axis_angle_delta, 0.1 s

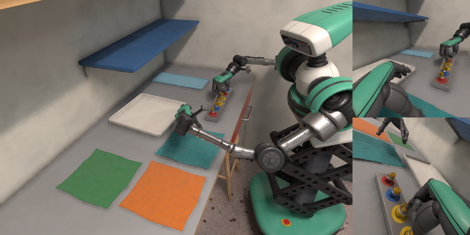R 442 -247 72, 15 19 -97, 87 44 22, 0, tips 21 44 80, 17 48 125, 6 44 74, -10 40 66, -22 39 59. L 580 34 115, -40 -54 -74, -45 82 -35, 96, tips 15 12 123, 21 -106 124, 4 -106 125, -12 -107 122, -28 -104 102. Base. Camera 582 979 760, 7 -82 -56, -100 -5 -5

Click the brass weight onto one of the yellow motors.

right position: 0.0 0.0 -0.6; rotation: -0.04 1.00 -0.01 0.5; thumb: 0.0 0.0 0.0; index: 0.0 0.0 0.0; middle: 0.0 0.0 0.0; ring: 0.0 0.0 0.0; little: 0.0 0.0 0.0
left position: 0.1 0.0 0.0; rotation: 0.35 0.93 -0.08 0.1
base: 0.0 0.0 0.0
